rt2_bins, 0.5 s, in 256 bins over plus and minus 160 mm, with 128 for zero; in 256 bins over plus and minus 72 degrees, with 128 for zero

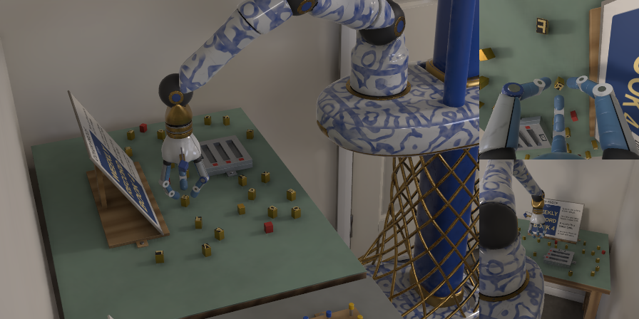R 594 90 46, 1 -1 -100, 75 -66 1, 30, tips 0 -23 146, 20 12 146, -20 11 146. Base. Camera 915 1582 990, -25 -83 -50, -95 32 -5

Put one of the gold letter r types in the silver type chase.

0 123 126 116 128 128 125 202 128 128 128 128 128 128 128 128 128 128 128 128
